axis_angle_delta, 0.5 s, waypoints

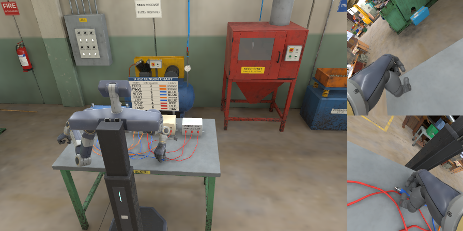R 196 -232 5, -1 -3 -100, -95 31 0, 9, tips 17 30 107, 18 64 108, 6 44 74, -10 40 66, -22 39 59. L 277 575 79, 3 0 -100, -1 -100 0, 9, tips 17 -30 106, 18 -64 108, 7 -44 74, -10 -41 65, -21 -39 60. Base. Camera -1180 -468 1232, 86 8 -51, 8 -100 -3

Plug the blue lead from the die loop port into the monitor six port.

right position: -1.1 0.4 -0.8; rotation: -0.49 -0.60 0.63 0.1; thumb: 0.0 0.1 -0.1; index: -0.1 -0.1 0.0; middle: 0.0 0.0 0.0; ring: 0.0 0.0 0.0; little: 0.0 0.0 0.0
left position: 0.0 0.1 -0.1; rotation: -0.99 -0.09 0.07 0.1; gripper: 0.9; thumb: 0.0 0.0 0.0; middle: 0.0 0.0 0.0; ring: 0.0 0.0 0.0; little: 0.0 0.0 0.0
base: 0.0 0.0 0.0
